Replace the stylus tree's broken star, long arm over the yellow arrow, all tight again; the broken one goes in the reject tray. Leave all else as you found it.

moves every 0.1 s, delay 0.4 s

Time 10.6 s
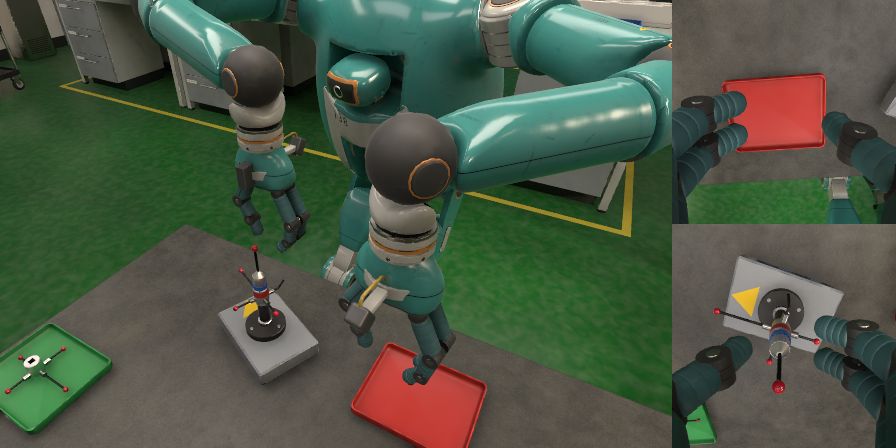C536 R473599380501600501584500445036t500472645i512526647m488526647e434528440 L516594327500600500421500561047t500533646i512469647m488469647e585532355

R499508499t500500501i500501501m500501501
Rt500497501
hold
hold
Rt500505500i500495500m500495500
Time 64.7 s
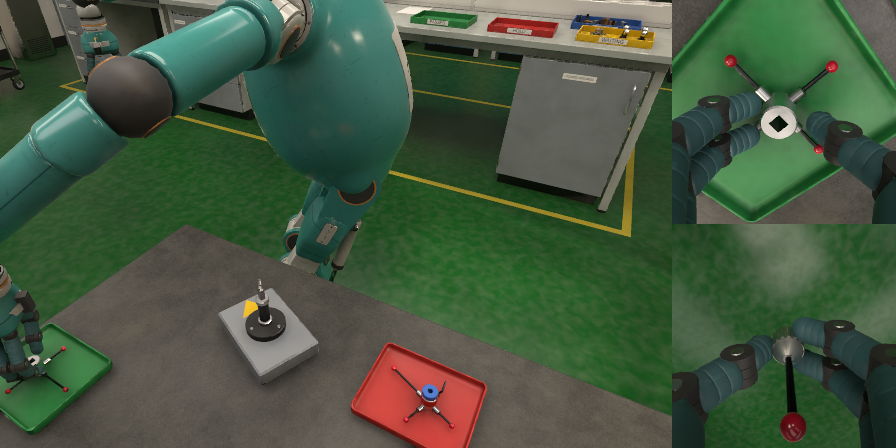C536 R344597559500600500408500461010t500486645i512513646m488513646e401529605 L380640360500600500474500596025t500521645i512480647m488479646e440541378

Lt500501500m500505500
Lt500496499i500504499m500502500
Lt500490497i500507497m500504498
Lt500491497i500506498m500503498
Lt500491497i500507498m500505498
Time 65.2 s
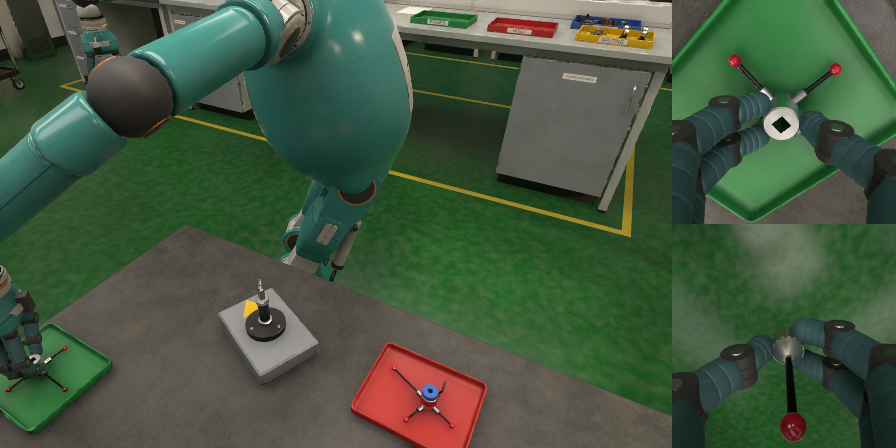C536 R344597559500600500408500461010t500486645i512513646m488513646e401529605 L380640360500600500474500596018t500519646i512484647m488484647e440541378

Li500507498m500506498
hold
Li500508497
L500498500
L500489500500499500500
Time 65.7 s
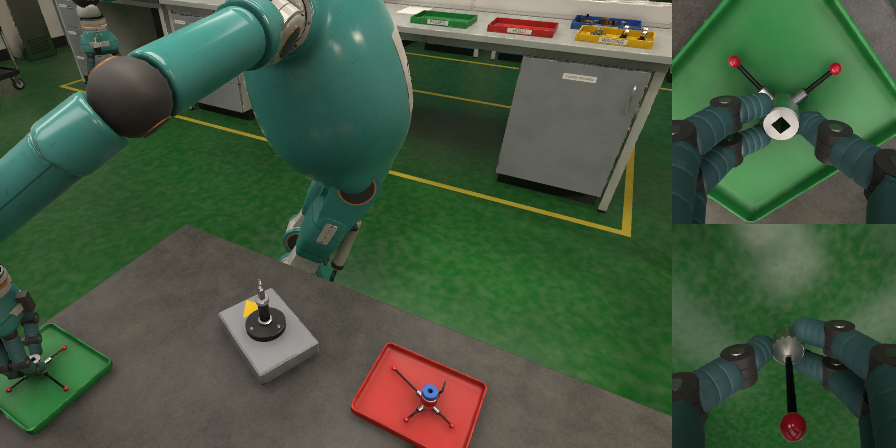C536 R344597559500600500408500461010t500486645i512513646m488513646e401529605 L380640360500600500474500596015t500517645i512485647m488485646e440541378

L500477501500497500500
L499465509500493500500
L497458519500488500500
L495463532500485500500t500491497
L494472542501484500500t500489496i500509497m500507497
L493478547501485500500t500488496i500510497m500508497
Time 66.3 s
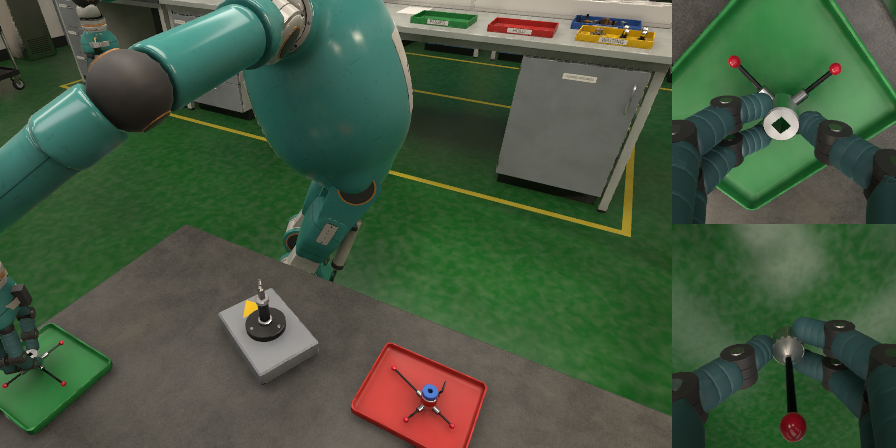C536 R344597559500600500408500461010t500486645i512513646m488513646e401529605 L380633360500600500470500595015t500517645i512485647m488485646e442534377

L494480548500485500500t500488495i500510496m500509496
L493481549500484500500m500509497e495492502
L493481549501484500500
L493481549501484500500
L493481549500484500500
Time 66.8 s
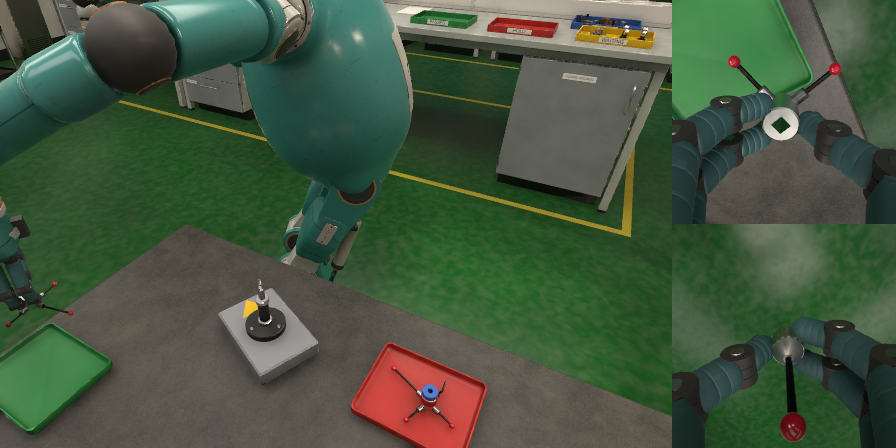C536 R344597559500600500408500461010t500486645i512513646m488513646e401529605 L377616380500600500446500584015t500516645i512485647m488485646e444525377

L493481549500484500500
L493481548501485500500
L493481548501485500500
Rt500511496i500493498m500493498 L494482546500485500500
L495485537500488499500e479502511
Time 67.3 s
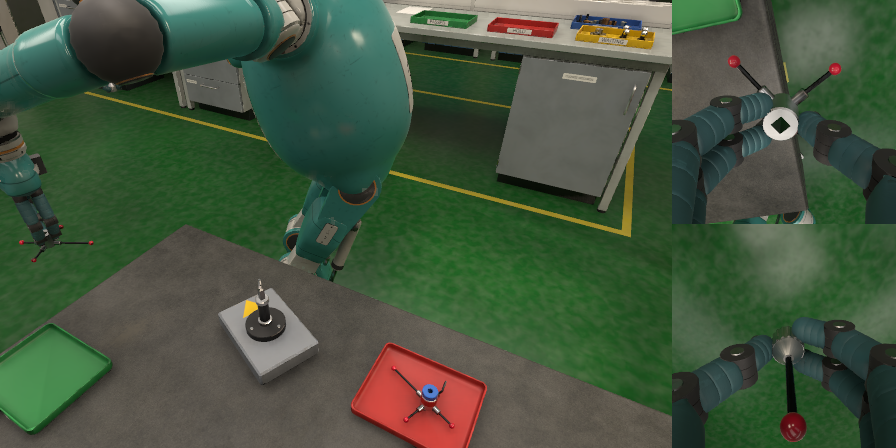C536 R344597559500600500408500461010t500486645i512513646m488513646e401529606 L374606407499600499424500565014t500516645i512485646m488485646e438525379

L496490526501492499500
L498495513501495500500
L500499504
hold
hold
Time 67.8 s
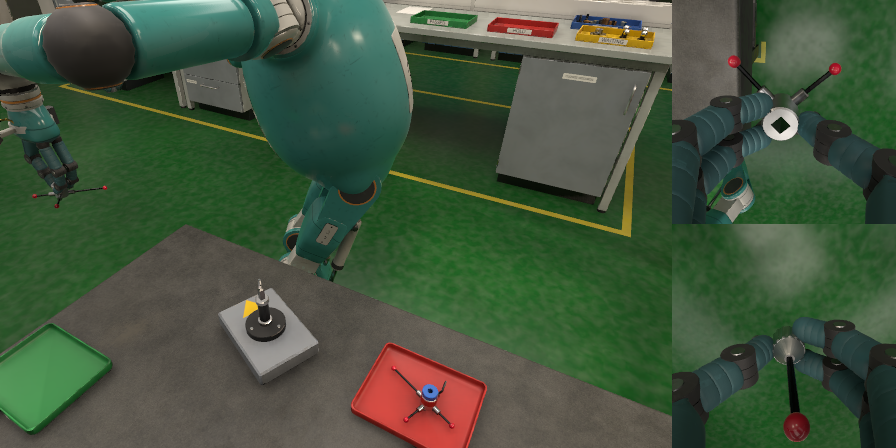C536 R344597559500600500408500461010t500487645i512514646m488514646e401528605 L371597430500600499410500545014t500516645i512485646m488485646e428527384

B500500501
B497502508
B493506521
L501500499 B489510537
B484513551
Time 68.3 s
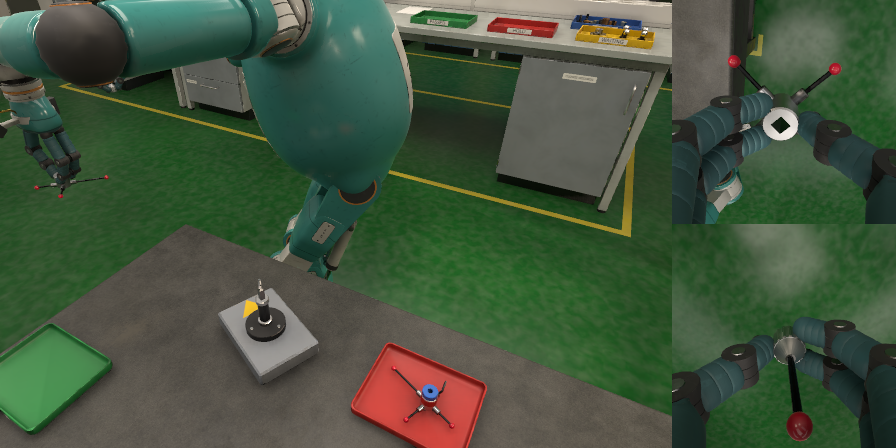C536 R344597559500600500408500461010t500487645i512514646m488514646e401529605 L370596432500600500409500542014t500516645i512485646m488485646e428527384

B480515561
B478517568
B477517572
B477517572
B478517568
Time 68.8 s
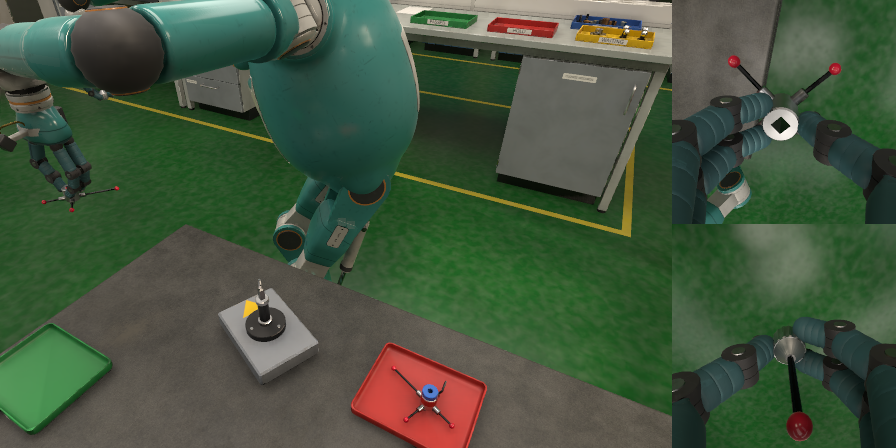C536 R344597536500600500413500450010t500487645i512514646m488514646e395529586 L386596413500600500405500530014t500516645i512485646m488485646e454527371

B481515561
B484512551
Rt500509496i500492497m500491497 B488509539
B493506524
L499500501 B497503511
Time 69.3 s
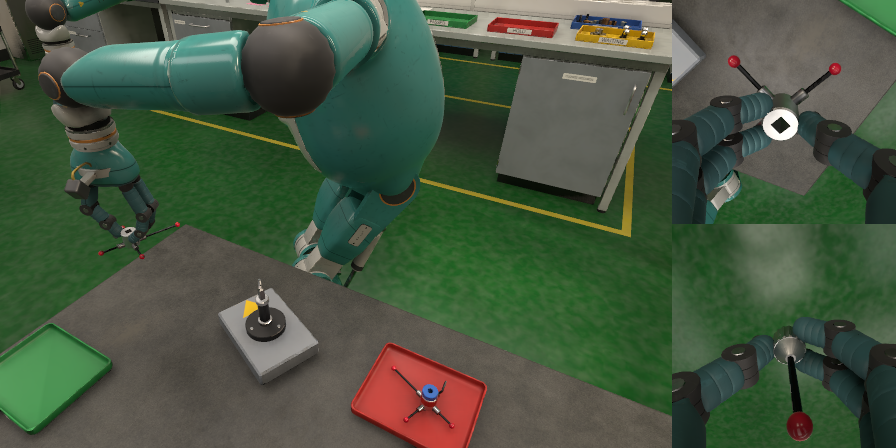C536 R355597489500600500429500429010t500487645i512514646m488514646e391529551 L428596381500600500400500505014t500516645i512485646m488485646e503527359

B499504510
B497508521
B494514537
L503500498500500500500 B491520552
B490524562
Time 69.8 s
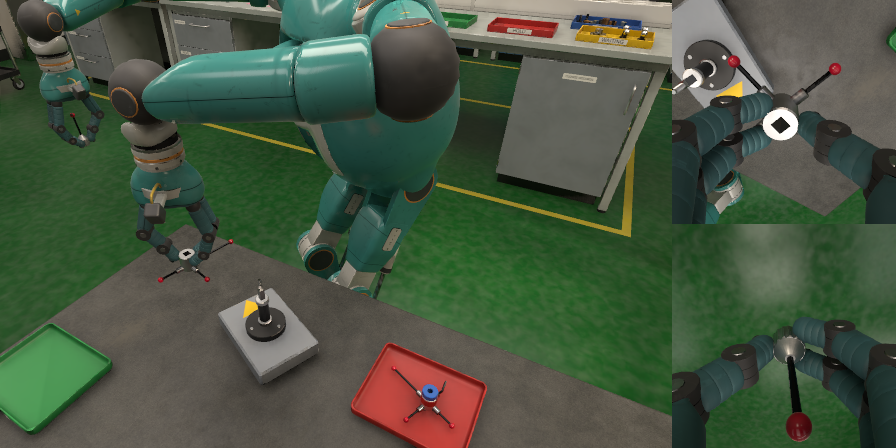C536 R363597472500600500437500422010t500487645i512514646m488513646e391529539 L447596372500600500400500494014t500516645i512485646m488485646e520527357

B488526569
B488526572
B488526572
B488525567
B489522560
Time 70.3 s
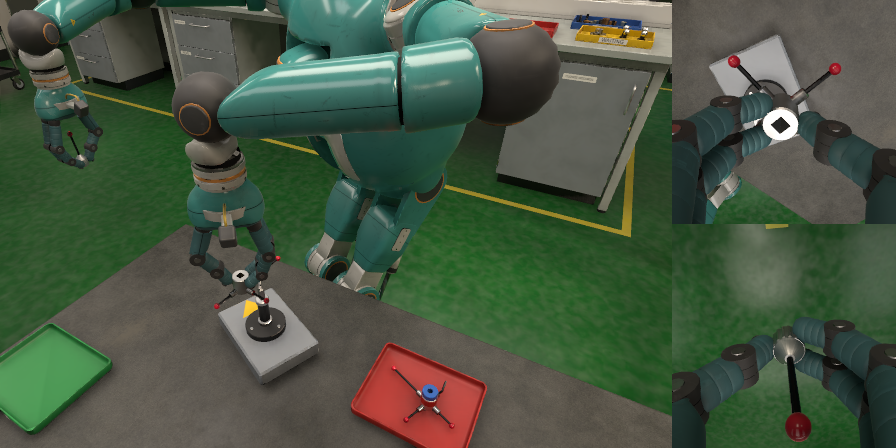C536 R377597440500600500451500413010t500486645i512514646m488513646e395529508 L477596356500600500403500477014t500516645i512485646m488485646e556527354

B492518550
B494513537
B497508522
hold
hold
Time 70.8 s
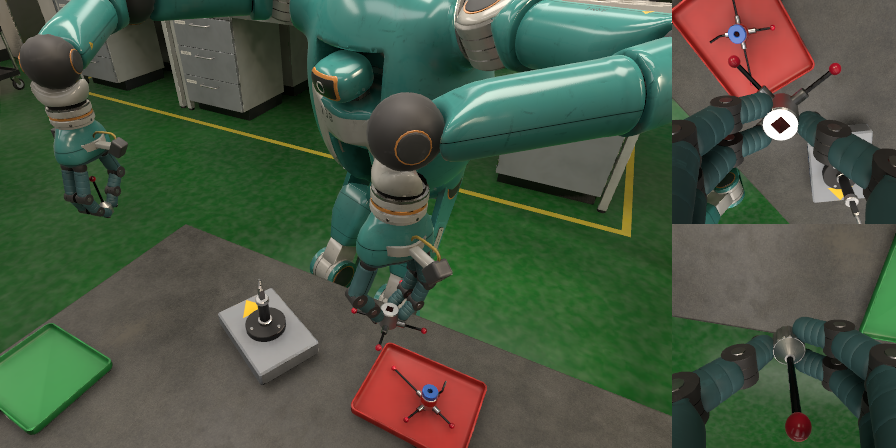C536 R408597400500600500474500403010t500486645i512514646m488513646e407529471 L525596344500600500411500454014t500516645i512485646m488485646e600527361

hold
hold
hold
hold
hold
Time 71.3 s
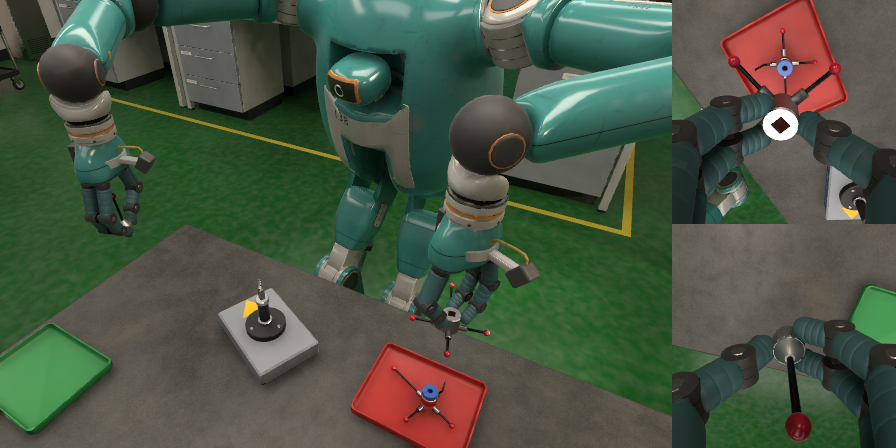C536 R415597393500600500480500402010t500486645i512514646m488513646e410529466 L536596343500600500414500449014t500516645i512485646m488485646e607527363

hold
L489501506500496500500
L476502512500491500500
L462504518500486500500
L454505522500482500500
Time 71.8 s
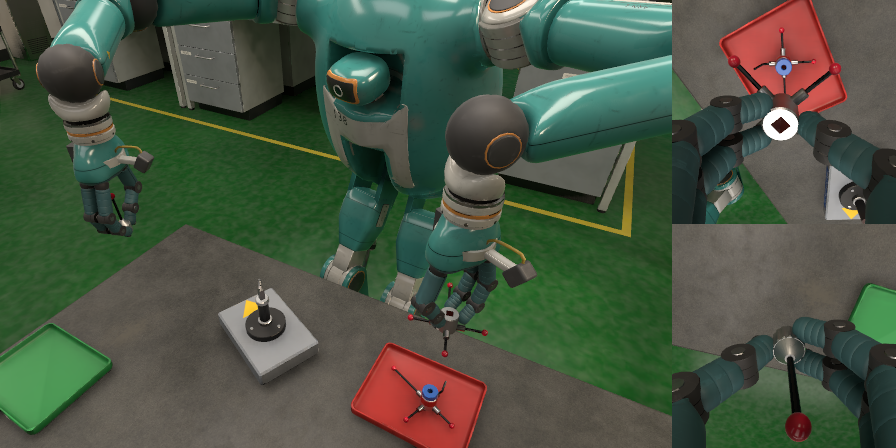C536 R415597393500600500480500402010t500486645i512514646m488513646e410529466 L536596343500600500414500449014t500516645i512485646m488485646e607527363

L450505524500481500500
L450505524500481500500
L450505524500481500500
L450505524500481501500e450509497
L449505525500481501500
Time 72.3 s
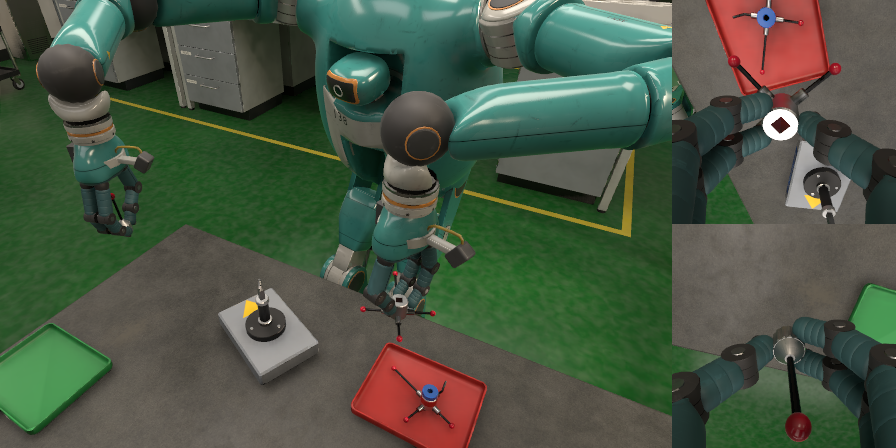C536 R415597393500600500480500402010t500486645i512514646m488513646e410529466 L516599353500600500430500428014t500516645i512485646m488485646e590534357

L449504525500481501500
L450505524500481500500
L452504523500481500500
L461504519500485500500
L473503514500489501500
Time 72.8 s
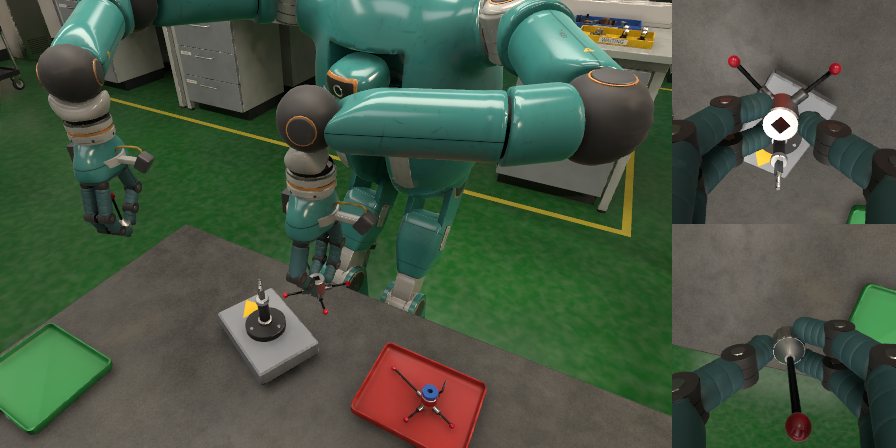C536 R415597393500600500480500402010t500486645i512514646m488513646e410529466 L489601366500600500460500409014t500516645i512485646m488485646e562540357

L487501507500494501500
L496500502
hold
L500500500
L500500500500500500500
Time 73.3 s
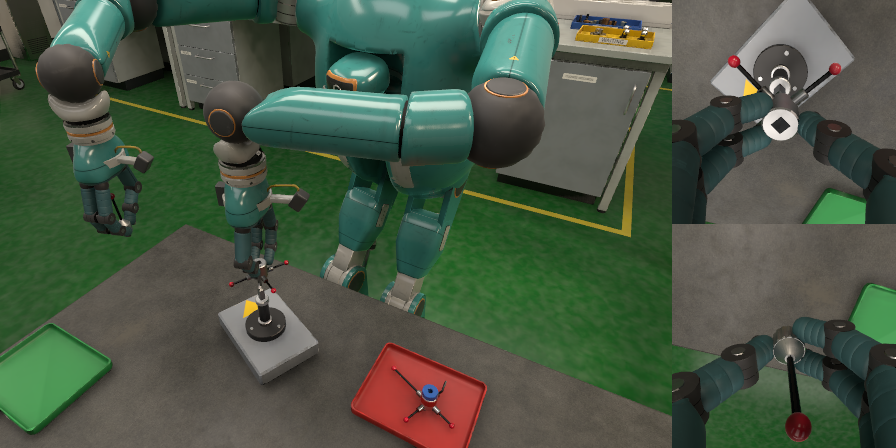C536 R415597393500600500480500402010t500486645i512514646m488513646e410529466 L471603375500600500483500401014t500516645i512485646m488485646e544543362

L500503500500498499500
L500506501501496498500
L500507501
L500508500
L501509500
L501510500
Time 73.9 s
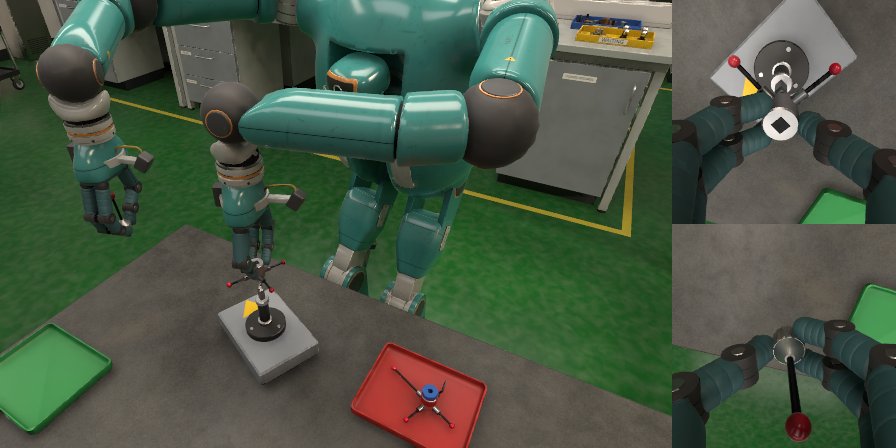C536 R415597393500600500480500402010t500486645i512514646m488513646e410529466 L471604375502600501486501401014t500516645i512485646m488485646e543544362

L500511500
L499512500
L500512500
L500513500
L500513500
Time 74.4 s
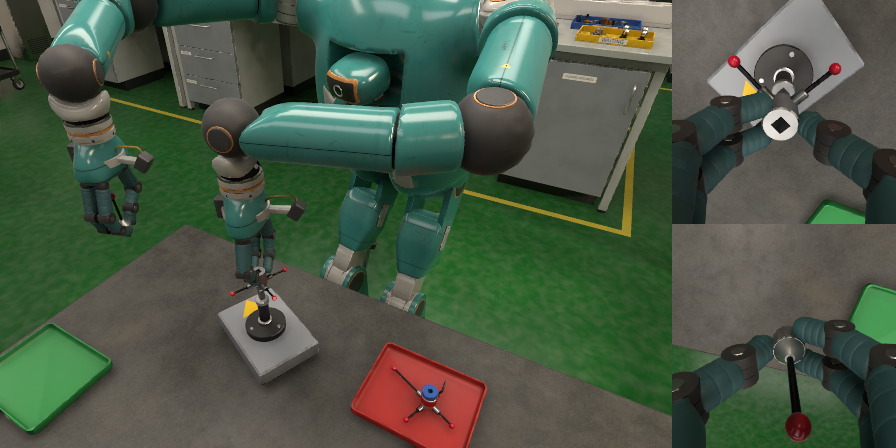C536 R415597393500600500480500402010t500486645i512514646m488513646e410529466 L471610375502600501487501401014t500516645i512485646m488485646e543546363

L500511500
L500507500
hold
hold
hold
